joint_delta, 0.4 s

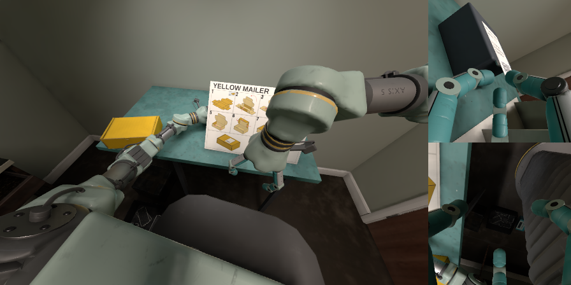R joints 104 19 -82 133 -114 106 90, 323 -19 196, 10 9 -99, -99 15 -9, 84, tips 0 -50 147, 43 25 146, -43 25 146. L joints 44 29 -39 58 -51 39 -105, 729 173 73, 70 -72 -1, 1 -1 100, 17, tips 0 16 146, 14 -8 146, -14 -8 147. Torso joints 350. Base. Head 17 49. Camera 101 24 542, 63 19 -76, 30 -96 0

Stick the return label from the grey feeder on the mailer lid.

R500500500500500500500501t500501500i500500500m500500500 L506490495497497490506501t500500500i500500500m500500500 B500500500
